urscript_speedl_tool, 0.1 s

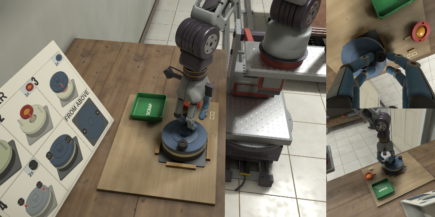R 79 629 652, 1 100 0, 55 -1 83, 26, tips 18 -21 147, 18 21 147, -18 21 146, -18 -21 147. Base. Camera 720, 0 67 74, 100 0 0

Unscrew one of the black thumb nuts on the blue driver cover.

speedl(in_tool([0.000, 0.000, 0.000, 0.00, 0.00, 0.00]), a=5)
rq_move(217)
set_thumb([0.000, 0.026, 0.000])
set_index([0.000, -0.029, 0.000])
set_middle([0.000, -0.021, 0.000])
set_ring([0.000, 0.026, 0.000])
set_base([0.000, 0.000, 0.00])
